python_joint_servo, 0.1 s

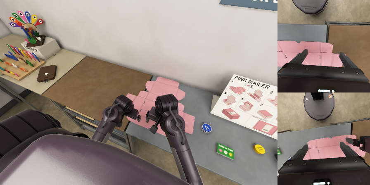R joints 7 -6 -43 105 2 -114 41, 374 49 191, 0 0 -100, 0 100 0, 110. L joints -20 -1 5 118 -17 -87 12, 391 230 104, 20 0 -98, 0 100 0, 110. Torso joints 915. Base. Head 27 52. Camera 123 37 769, 54 27 -79, 45 -89 0
right.servo_j([0.130, -0.096, -0.747, 1.831, 0.042, -1.993, 0.713])
right.gripper.move(0.110)
left.servo_j([-0.341, -0.026, 0.081, 2.064, -0.301, -1.511, 0.213])
left.gripper.move(0.110)
torso.move(0.915)
base.move(0.000, 0.000, 0.000)
head.move(0.467, 0.912)

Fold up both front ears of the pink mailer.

right.servo_j([0.124, -0.091, -0.745, 1.842, 0.042, -1.993, 0.711])
left.servo_j([-0.346, -0.019, 0.072, 2.070, -0.298, -1.511, 0.222])
base.move(0.026, 0.039, 0.029)
